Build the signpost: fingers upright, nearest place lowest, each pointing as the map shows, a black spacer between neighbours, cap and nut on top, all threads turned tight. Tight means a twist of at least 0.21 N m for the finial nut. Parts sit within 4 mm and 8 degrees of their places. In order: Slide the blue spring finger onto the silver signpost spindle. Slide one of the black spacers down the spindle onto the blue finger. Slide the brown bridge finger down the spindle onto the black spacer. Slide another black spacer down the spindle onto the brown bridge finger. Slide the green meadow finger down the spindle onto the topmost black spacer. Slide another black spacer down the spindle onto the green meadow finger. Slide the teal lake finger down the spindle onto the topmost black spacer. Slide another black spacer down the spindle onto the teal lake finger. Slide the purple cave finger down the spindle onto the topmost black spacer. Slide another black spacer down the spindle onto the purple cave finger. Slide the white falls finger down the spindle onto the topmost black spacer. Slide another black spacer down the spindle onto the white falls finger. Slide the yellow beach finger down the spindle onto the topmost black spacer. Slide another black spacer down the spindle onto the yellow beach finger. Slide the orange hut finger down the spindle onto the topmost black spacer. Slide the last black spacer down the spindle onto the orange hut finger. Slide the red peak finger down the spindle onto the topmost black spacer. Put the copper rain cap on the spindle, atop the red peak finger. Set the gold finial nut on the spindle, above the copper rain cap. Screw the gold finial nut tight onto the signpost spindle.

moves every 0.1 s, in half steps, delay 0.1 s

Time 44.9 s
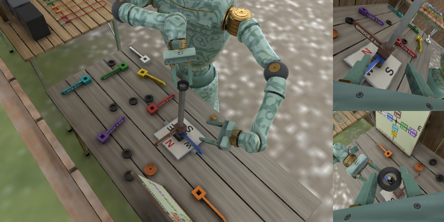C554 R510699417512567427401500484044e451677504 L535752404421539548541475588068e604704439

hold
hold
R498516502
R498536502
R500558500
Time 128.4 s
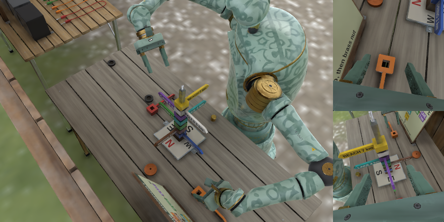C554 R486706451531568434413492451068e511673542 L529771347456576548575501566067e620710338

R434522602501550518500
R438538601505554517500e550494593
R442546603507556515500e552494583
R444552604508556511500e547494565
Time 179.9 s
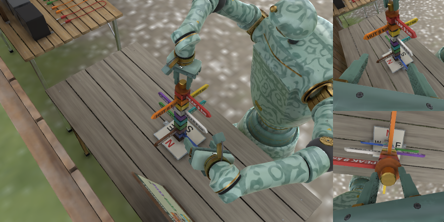C554 R510699420500600501409500542038e541653485 L521691355477552582594533506076e601672334

R500498500500384498500
R500500500500386498500
R502500502500386500500
R502498502500386500500
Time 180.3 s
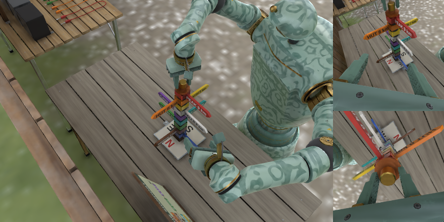C554 R510699420501600500410501457038e540654485 L521691355477552582594533506076e601672334

R500498500500384500500
R500500500500384500500
R502500502500386500500
R502498502500394500462
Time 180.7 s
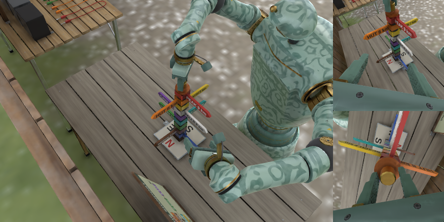C554 R510699420500600500475500403038e540654485 L521691355477552582594533506076e601672334

R502498502500434500500
R500500500500478500500
hold
hold
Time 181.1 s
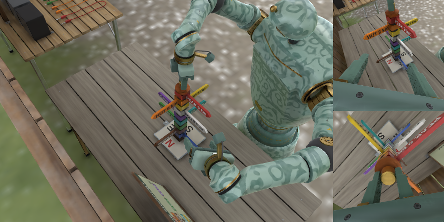C554 R510699420500600500515500401027e540654486 L521691356477552582594533505076e601672334

hold
R500500502500546500500
R500500502500592498500
R502500502500608498500e505492495
R500500500500608500500
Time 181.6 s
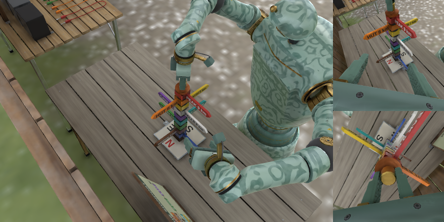C554 R510699420501600500481500402027e540654485 L521691355477552582594533506076e601672334

R500500500500608500500
R500500500500610500500
R500500500502608500500
R500500500500608500500
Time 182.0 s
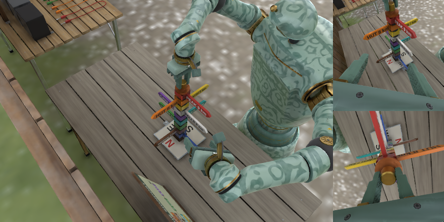C554 R510699420501600500415501447027e541653485 L521691356477553582594533505076e601672334

R500500500500608500500
R500500500502608500500
R500500500500610500500
R500500500500608500500
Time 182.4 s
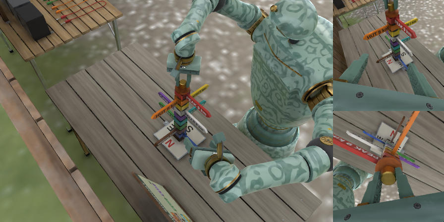C554 R510699420501600500404501526027e541653485 L521691356477553582594533505076e601672334

R500500500500608500500
R498500500500608502500
R498500500502608500500
R498500500500610500500
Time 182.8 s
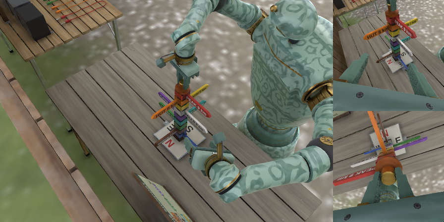C554 R510699420501600500453501588027e541652485 L521691356477553582594533505076e601672334

R498500500500610502500
R498500500502608502500
R498500500502608502500
R498500502502608502500 L500500500
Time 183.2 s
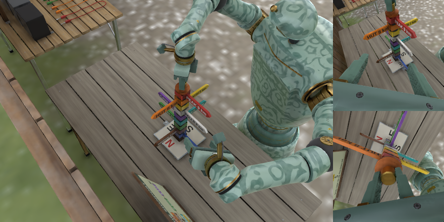C554 R510699420501600500534500594027e542652485 L521691356477553582594533505076e601672334

R498500502502608500500
R498500502502610500500
R498500502502608500500e511492492
R500500502502608500500
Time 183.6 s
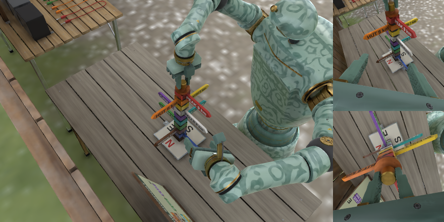C554 R510699420501600499592499539027e542651485 L521691355477552582594533506076e601672334

R500500502502610500500
R500500502502602500511
R500500502502562500500
R500498502500522500500
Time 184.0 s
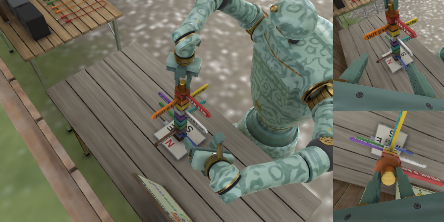C554 R510699420501600500592499460038e544649484 L521691356477553582594533505076e601672334

hold
hold
R502500500
R502500500
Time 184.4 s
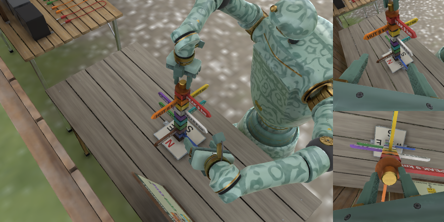C554 R510699420501600500588499452038e544649484 L521691356477553582594533505076e601672334

hold
hold
R502498502500450500500
R502498502500402500500
R502500502500384500500
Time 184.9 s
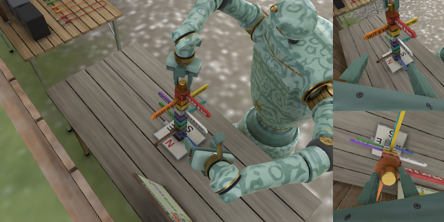C554 R510699420501600500597499476038e544650484 L521691355477552582594533506076e601672334

R502500502500382500500
R500498502500384500500
R502498500500384500500
R502500500500382500500
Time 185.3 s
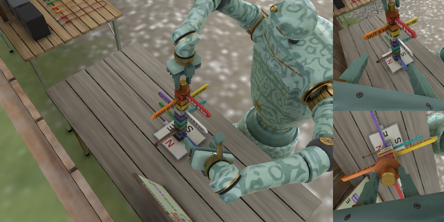C554 R510699420501600500580499559038e543651485 L521691355477553582594533506076e601672334

R500500500500382500500
R500498502500382500500
R502498502500384500500
R502498500500384500500
